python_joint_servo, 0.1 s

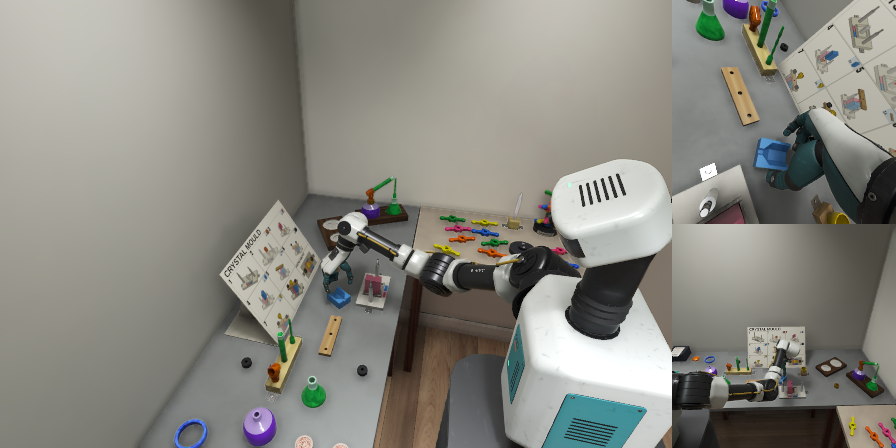R joints 37 36 65 56 -91 -49, 513 -452 72, -17 -1 -98, 76 63 -14, 42, tips 15 8 124, 15 86 126, 6 43 73, -10 41 63, -22 39 57. Torso joints 361. Base. Camera 243 462 974, 24 -79 -56, -96 -27 -3
arm.servo_j([0.654, 0.634, 1.138, 0.976, -1.588, -0.847])
arm.gripper.move(0.042)
arm.move_thumb(0.015, 0.008, 0.124)
arm.move_index(0.015, 0.086, 0.126)
arm.move_middle(0.006, 0.043, 0.073)
arm.move_ring(-0.010, 0.041, 0.063)
arm.move_little(-0.022, 0.039, 0.057)
torso.move(0.361)
base.move(0.000, 0.000, 0.000)

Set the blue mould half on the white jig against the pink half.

arm.servo_j([0.673, 0.589, 1.140, 0.817, -1.615, -0.599])
arm.move_ring(-0.010, 0.041, 0.065)
arm.move_little(-0.022, 0.039, 0.059)
